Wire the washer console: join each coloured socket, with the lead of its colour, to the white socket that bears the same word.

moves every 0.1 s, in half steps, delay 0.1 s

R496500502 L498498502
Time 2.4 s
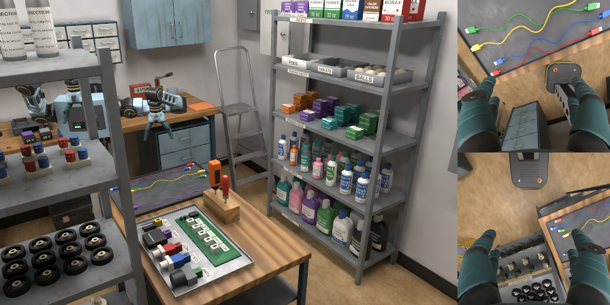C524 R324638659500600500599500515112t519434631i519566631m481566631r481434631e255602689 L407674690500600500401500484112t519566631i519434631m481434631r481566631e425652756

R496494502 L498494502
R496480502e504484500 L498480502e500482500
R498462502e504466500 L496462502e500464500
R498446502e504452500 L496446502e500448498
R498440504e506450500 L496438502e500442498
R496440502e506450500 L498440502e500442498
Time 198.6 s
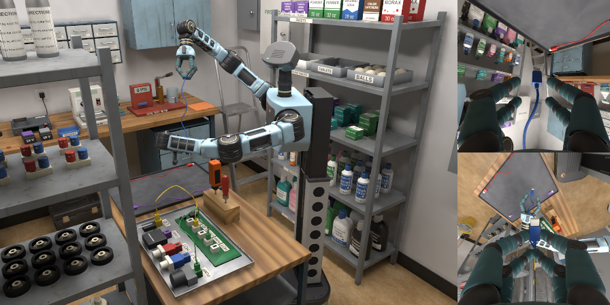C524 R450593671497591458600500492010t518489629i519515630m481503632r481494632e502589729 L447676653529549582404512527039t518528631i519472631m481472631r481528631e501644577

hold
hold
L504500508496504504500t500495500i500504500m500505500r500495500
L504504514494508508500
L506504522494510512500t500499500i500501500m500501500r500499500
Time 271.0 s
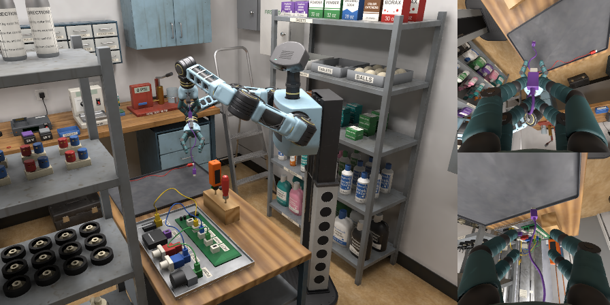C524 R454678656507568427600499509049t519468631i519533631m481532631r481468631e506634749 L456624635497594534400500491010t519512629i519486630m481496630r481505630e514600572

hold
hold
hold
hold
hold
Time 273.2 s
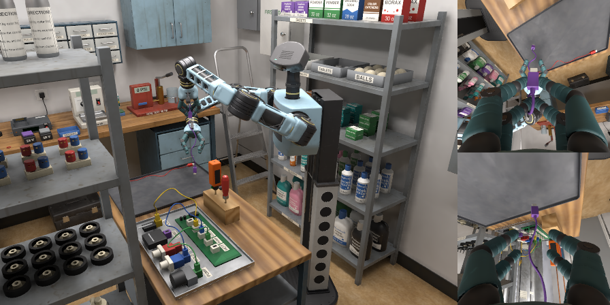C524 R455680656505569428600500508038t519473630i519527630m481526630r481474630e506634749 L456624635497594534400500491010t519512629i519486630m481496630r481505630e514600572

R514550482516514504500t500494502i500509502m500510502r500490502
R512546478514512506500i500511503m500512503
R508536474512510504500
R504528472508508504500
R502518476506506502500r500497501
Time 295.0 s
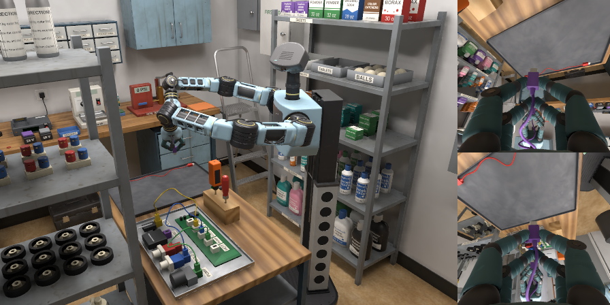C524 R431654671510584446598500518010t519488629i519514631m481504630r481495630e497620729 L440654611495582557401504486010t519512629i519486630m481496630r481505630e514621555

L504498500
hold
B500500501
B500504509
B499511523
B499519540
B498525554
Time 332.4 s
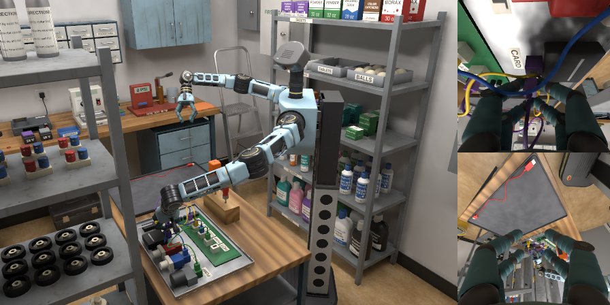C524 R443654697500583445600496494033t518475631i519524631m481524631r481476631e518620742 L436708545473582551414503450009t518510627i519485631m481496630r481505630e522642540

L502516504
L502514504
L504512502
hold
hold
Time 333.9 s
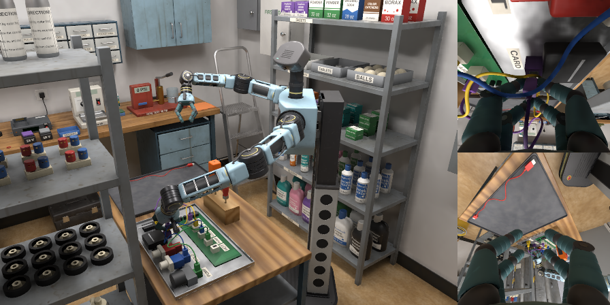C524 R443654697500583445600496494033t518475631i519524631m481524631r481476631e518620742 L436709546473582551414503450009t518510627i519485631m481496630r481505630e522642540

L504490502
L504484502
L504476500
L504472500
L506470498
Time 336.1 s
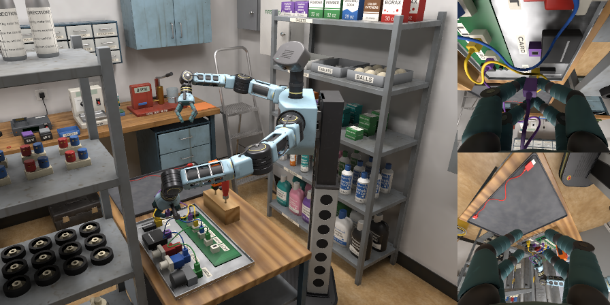C524 R443654697500583445600496494033t518475631i519524631m481524631r481476631e518620742 L438691542473582551414503450009t518510627i519485631m481496630r481505630e526636536

L512440488
L512444490
L510456492
L508468496
L506482498
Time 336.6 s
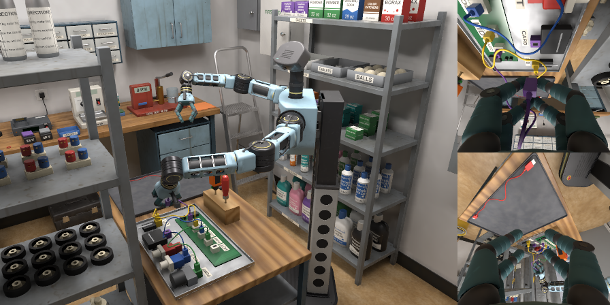C524 R443654697500583445600496494033t518475631i519524631m481524631r481476631e518620742 L440678539473582551414503450009t518510627i519485631m481496630r481505630e528633535

hold
hold
hold
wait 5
L504504500
L506510498
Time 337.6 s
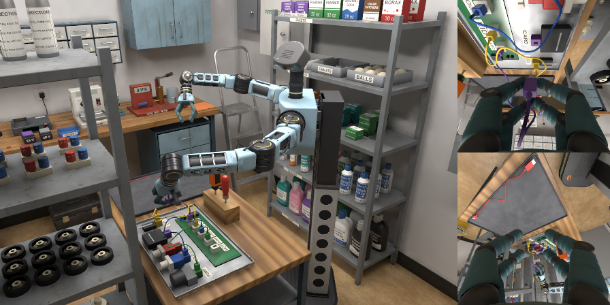C524 R443654697500583445600496494033t518475631i519524631m481524631r481476631e518620742 L440676539473582551414503450009t518510627i519485631m481496630r481505630e528633535

L508518492
L512524488
L514528486
L514530488
L510524490
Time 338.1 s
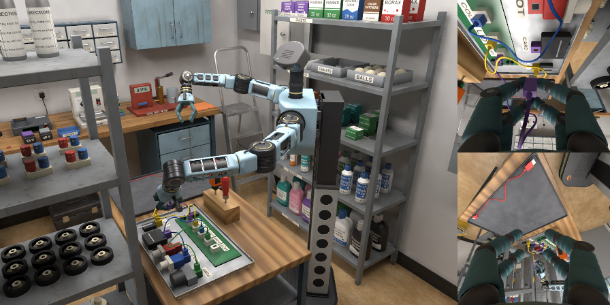C524 R443654697500583445600496494033t518475631i519524631m481524631r481476631e518620742 L442682536473582551414503450009t518510627i519485631m481496630r481505630e529634534

L508518494
L506508498
hold
hold
hold
L498504510494500494500
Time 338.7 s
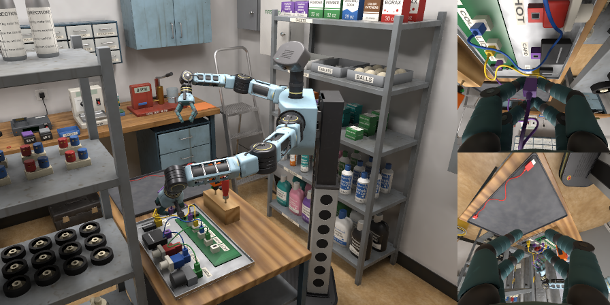C524 R443654697500583445600496494033t518475631i519524631m481524631r481476631e518620742 L443685535473582551414503450009t518510627i519485631m481496630r481505630e530635534

L492510518490502488500
L482516528482502480500
L478522536476504476500
L476526538474504474500
L480528536476504476500
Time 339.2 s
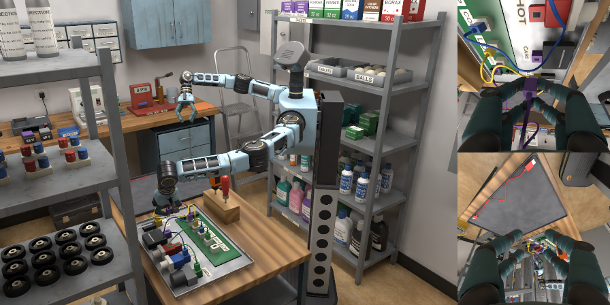C524 R443654697500583445600496494033t518475631i519524631m481524631r481476631e518620742 L440689540485590542413509451009t518510627i519485631m481496630r481505630e523635538

L486530526484502484500
L494532516490502492500
L500536508496500496500
L502536506
L500536506
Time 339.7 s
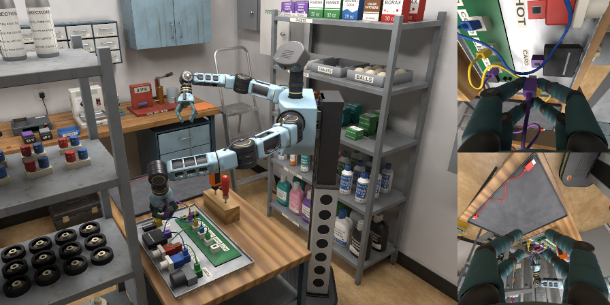C524 R443654697500583445600496494033t518475631i519524631m481524631r481476631e518620742 L437697543495594533414513451009t518510627i519485631m481496630r481505630e514636546

L500534508
L500530510
L500526510
L500520510
L500514508
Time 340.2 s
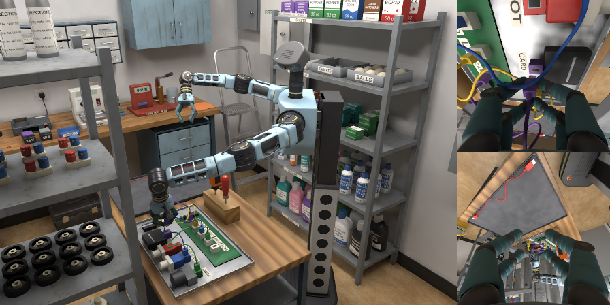C524 R443654697500583445600496494033t518475631i519524631m481524631r481476631e518620742 L436704545496594533414513451009t518510627i519485631m481496630r481505630e512640548

hold
hold
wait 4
L506498498
L510500492
L516502482
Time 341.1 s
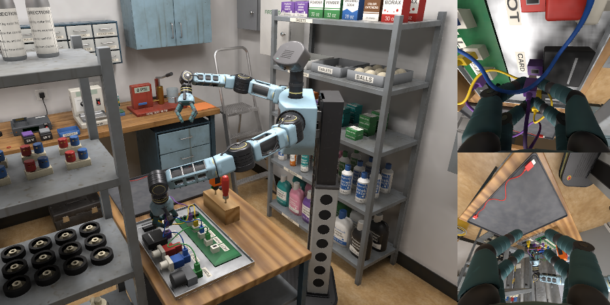C524 R443654697500583445600496494033t518475631i519524631m481524631r481476631e518620742 L436706545495594533414513451009t518510627i519485631m481496630r481505630e511641549

L520504476
L520506476
L518506480
L510504494
L502502506
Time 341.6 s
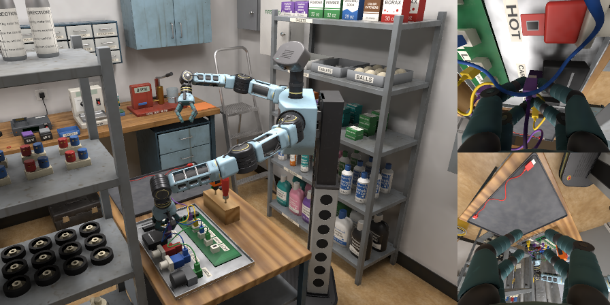C524 R443654697500583445600496494033t518475631i519524631m481524631r481476631e518620742 L439707540495594534414513451009t518510627i519485631m481496630r481505630e513641547

L494500520
L490500526
L488498528
L490494524
L494494518
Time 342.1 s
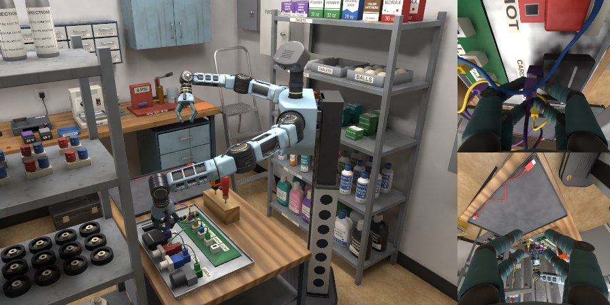C524 R443654697500583445600496494033t518475631i519524631m481524631r481476631e518620742 L436708544495594533414513451009t518510627i519485631m481496630r481505630e511642549

L498494512
hold
L502496506
hold
L504496504
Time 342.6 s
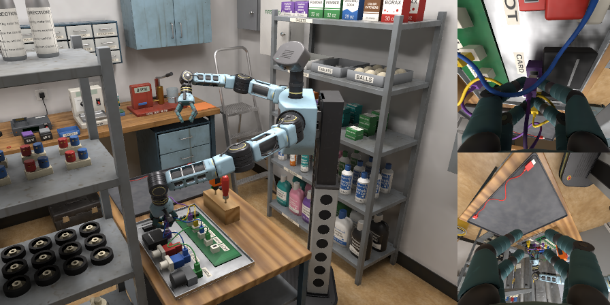C524 R443654697500583445600496494033t518475631i519524631m481524631r481476631e518620742 L435707545495594533414513451009t518510627i519485631m481496630r481505630e510641550

hold
hold
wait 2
L504504504
L504510504
L504514504
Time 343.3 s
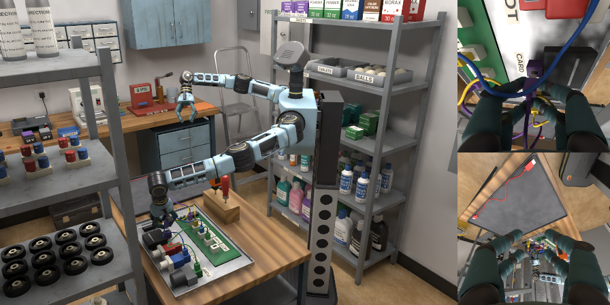C524 R443654697500583445600496494033t518475631i519524631m481524631r481476631e518620742 L435707546495594533414513451009t518510627i519485631m481496630r481505630e510641550

L504512506
L502510506
L502510506
L502510504
L504510504
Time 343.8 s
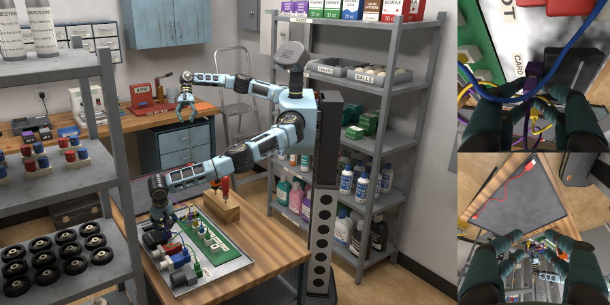C524 R443654697500583445600496494033t518475631i519524631m481524631r481476631e518620742 L435711546495594534414513451009t518510627i519485631m481496630r481505630e510643551

hold
hold
hold
L504498502
L502492502
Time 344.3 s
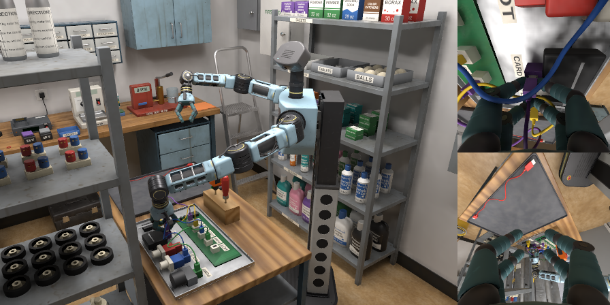C524 R444654697500583445600496494033t518475631i519524631m481524631r481476631e518620742 L435711546495594533414513451009t518510627i519485631m481496630r481505630e509643552

L502492502
hold
L504498502
L506502502
L506508504
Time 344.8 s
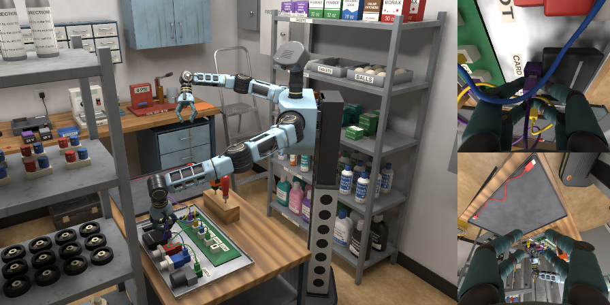C524 R443654697500583445600496494033t518475631i519524631m481524631r481476631e518620742 L435711546495594533414513451009t518510627i519485631m481496630r481505630e509643552

L504510504
L504508504
hold
hold
hold
L504498502
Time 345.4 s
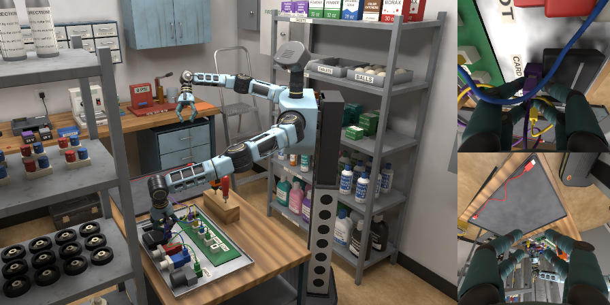C524 R444654697500583445600496494033t518475631i519524631m481524631r481476631e518620742 L435711546495594533414513451009t518510627i519484631m481496630r481505630e509644553

L504490500
hold
L506492500
L506498502
L506504502
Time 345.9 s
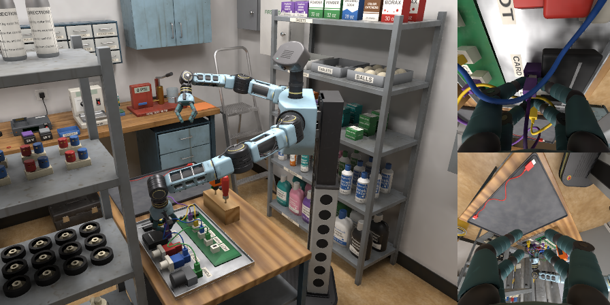C524 R443654697500583445600496494033t518475631i519524631m481524631r481476631e518620742 L435711546495594533414513451009t518510627i519485631m481496630r481505630e509643552

L504508504
L504510504
hold
hold
hold
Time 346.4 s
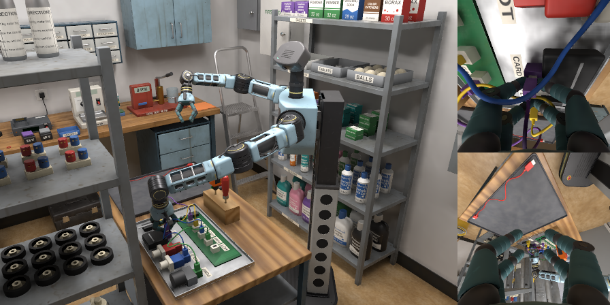C524 R444654697500583445600496494033t518475631i519524631m481524631r481476631e518620742 L435711546495594533414513451009t518510627i519485631m481496630r481505630e509644552

L504502502
L504498502
L504492502
L504486502
L504486502
hold
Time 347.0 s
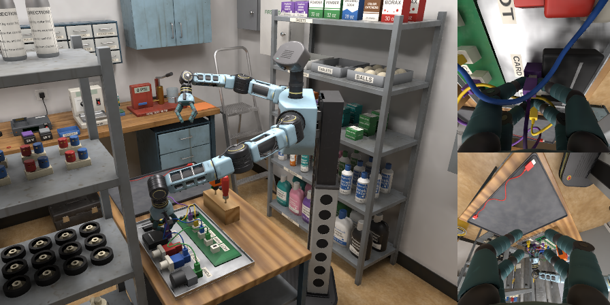C524 R443654697500583445600496494033t518475631i519524631m481524631r481476631e518620742 L435711546495594533414513451009t518510627i519485631m481496630r481505630e509643551

hold
L504496502
L504496502
hold
hold
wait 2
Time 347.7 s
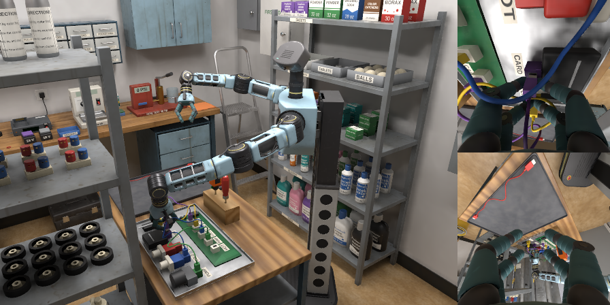C524 R443654697500583445600496494033t518475631i519524631m481524631r481476631e518620742 L435710546495594533414513451009t518510627i519485631m481496630r481505630e510643551

hold
L506496504
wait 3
L504498502
hold
L504494502
L504490504
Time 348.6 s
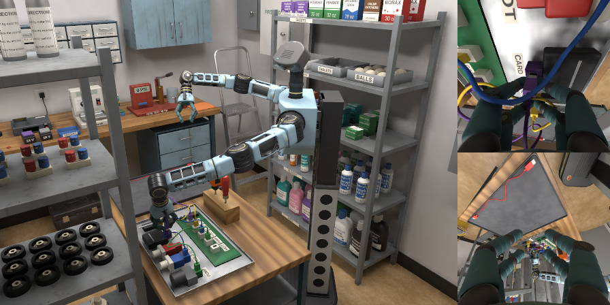C524 R443654697500583445600496494033t518475631i519524631m481524631r481476631e518620742 L435709546495594533414513451009t518510627i519485631m481496630r481505630e510642551

L506488504
hold
L504498502
L504504502
L504508504
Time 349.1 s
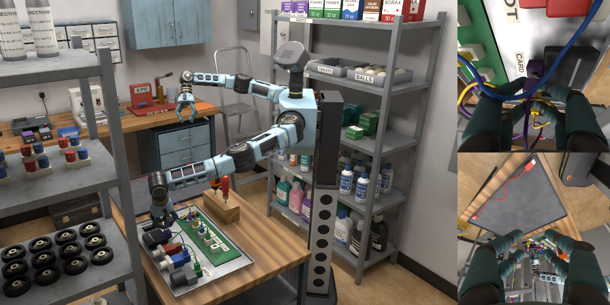C524 R443654697500583445600496494033t518475631i519524631m481524631r481476631e518620742 L435708546495594533414513451009t518510627i519485631m481496630r481505630e511642550

L504508504
L504506502
L504504502
hold
hold
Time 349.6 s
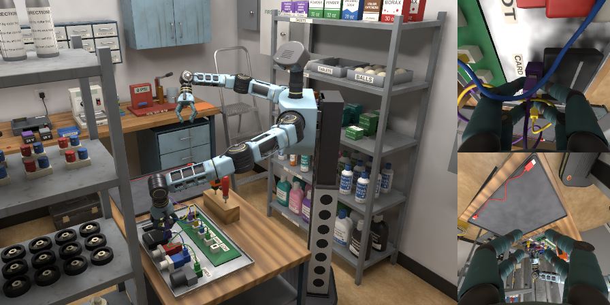C524 R443654697500583445600496494033t518475631i519524631m481524631r481476631e518620742 L435710546495594533414513451009t518510627i519485631m481496630r481505630e510643551

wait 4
L504498502
L502498502
L502502502
L504504502
L504508502
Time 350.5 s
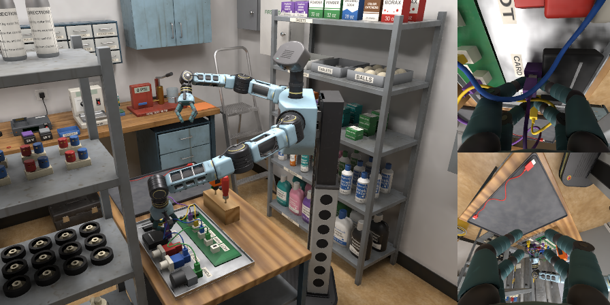C524 R443654697500583445600496494033t518475631i519524631m481524631r481476631e518620742 L435711546495594533414513451009t518510627i519485631m481496630r481505630e510643551

L504508502
hold
hold
L504506502
hold
hold
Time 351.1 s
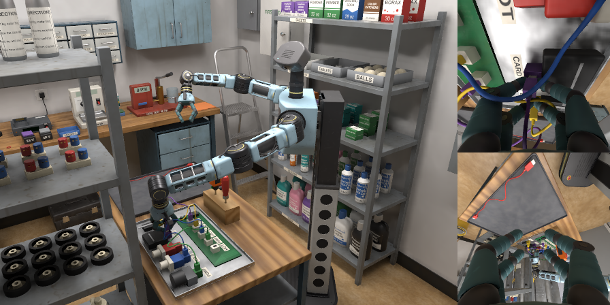C524 R444654697500583445600496494033t518475631i519524631m481524631r481476631e518620742 L435711546495594533414513451009t518510627i519484631m481496630r481505630e509644552

hold
L504504502
L504500500
L506502500
hold
L506506500
L504508500
L504510502
